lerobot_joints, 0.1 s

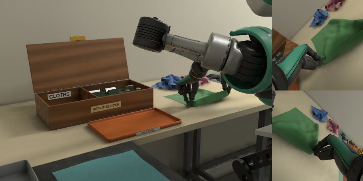R joints 87 60 -84 138 45 -83 79, 435 -130 45, 0 0 -100, 100 1 0, 0, tips 15 40 125, 25 50 125, 7 49 126, -10 43 56, -22 42 51. L joints 123 45 -122 133 51 -66 95, 446 89 28, 0 0 -100, -100 7 0, 0, tips 14 -39 125, 24 -47 124, 6 -49 126, -10 -41 57, -21 -41 51. Torso joints 199. Base. Camera -514 946 434, 82 -50 -27, -52 -85 -1
{"right_j1.pos": 87.2, "right_j2.pos": 60.1, "right_j3.pos": -84.1, "right_j4.pos": 137.8, "right_j5.pos": 45.2, "right_j6.pos": -83.0, "right_j7.pos": 78.8, "right_grip.pos": 0, "right_thumb_x.pos": 14.9, "right_thumb_y.pos": 39.8, "right_thumb_z.pos": 124.9, "right_index_x.pos": 24.6, "right_index_y.pos": 50.0, "right_index_z.pos": 125.3, "right_middle_x.pos": 6.7, "right_middle_y.pos": 49.0, "right_middle_z.pos": 126.3, "right_ring_x.pos": -9.9, "right_ring_y.pos": 42.6, "right_ring_z.pos": 55.6, "right_little_x.pos": -21.8, "right_little_y.pos": 41.7, "right_little_z.pos": 50.6, "left_j1.pos": 122.8, "left_j2.pos": 45.3, "left_j3.pos": -121.9, "left_j4.pos": 132.7, "left_j5.pos": 50.8, "left_j6.pos": -65.8, "left_j7.pos": 95.1, "left_grip.pos": 0, "left_thumb_x.pos": 13.6, "left_thumb_y.pos": -39.0, "left_thumb_z.pos": 124.9, "left_index_x.pos": 24.4, "left_index_y.pos": -46.5, "left_index_z.pos": 124.5, "left_middle_x.pos": 6.3, "left_middle_y.pos": -48.9, "left_middle_z.pos": 125.5, "left_ring_x.pos": -9.9, "left_ring_y.pos": -41.3, "left_ring_z.pos": 56.7, "left_little_x.pos": -21.5, "left_little_y.pos": -41.0, "left_little_z.pos": 51.2, "t1.pos": 199.4, "forward.pos": 0.0, "left.pos": 0.0, "turn_left.pos": 0.0}

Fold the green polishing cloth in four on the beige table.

{"right_j1.pos": 91.0, "right_j2.pos": 59.1, "right_j3.pos": -82.8, "right_j4.pos": 134.7, "right_j5.pos": 50.2, "right_j6.pos": -83.1, "right_j7.pos": 76.1, "right_grip.pos": 0, "right_thumb_x.pos": 21.6, "right_thumb_y.pos": 83.4, "right_thumb_z.pos": 98.6, "right_index_x.pos": 17.9, "right_index_y.pos": 30.1, "right_index_z.pos": 114.7, "right_middle_x.pos": 2.8, "right_middle_y.pos": 27.2, "right_middle_z.pos": 111.7, "right_ring_x.pos": -10.0, "right_ring_y.pos": 42.1, "right_ring_z.pos": 56.2, "right_little_x.pos": -21.0, "right_little_y.pos": 40.9, "right_little_z.pos": 51.4, "left_j1.pos": 125.6, "left_j2.pos": 45.6, "left_j3.pos": -119.1, "left_j4.pos": 131.7, "left_j5.pos": 57.1, "left_j6.pos": -68.2, "left_j7.pos": 94.0, "left_grip.pos": 0, "left_thumb_x.pos": 21.1, "left_thumb_y.pos": -83.5, "left_thumb_z.pos": 98.6, "left_index_x.pos": 15.6, "left_index_y.pos": -27.2, "left_index_z.pos": 114.1, "left_middle_x.pos": 3.2, "left_middle_y.pos": -28.0, "left_middle_z.pos": 111.6, "left_ring_x.pos": -10.4, "left_ring_y.pos": -42.8, "left_ring_z.pos": 55.8, "left_little_x.pos": -21.3, "left_little_y.pos": -41.5, "left_little_z.pos": 50.7, "t1.pos": 200.4, "forward.pos": 0.0, "left.pos": 0.0, "turn_left.pos": 0.0}
